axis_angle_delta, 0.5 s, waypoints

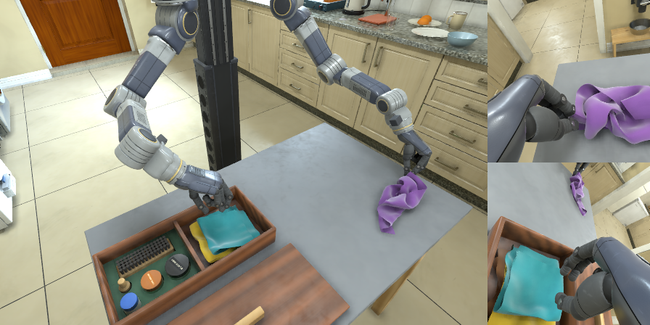R 527 -357 131, 19 3 -98, 34 93 9, 24, tips 15 27 124, 24 66 125, 6 66 125, -10 40 66, -22 39 60. L 682 264 45, 18 -27 -94, -89 -46 -3, 0, tips 15 -44 125, 24 -53 126, 5 -47 125, -10 -41 57, -22 -41 51. Base. Camera 954 -519 654, -65 39 -65, 53 85 -3

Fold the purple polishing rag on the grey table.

right position: 0.0 0.0 0.0; gripper: 2.4; thumb: 0.0 -0.1 0.0; index: 0.0 0.0 0.0; middle: 0.0 0.0 0.0; ring: 0.0 0.0 -0.1; little: 0.0 0.0 0.0
left position: -0.1 -0.2 2.8; rotation: 0.89 -0.01 -0.46 5.0; thumb: 0.2 -1.9 -0.7; index: -0.3 1.1 -0.4; middle: 0.0 0.9 -0.5; ring: 0.0 -0.2 -0.1; little: 0.0 0.0 0.0
base: 0.0 0.0 0.0
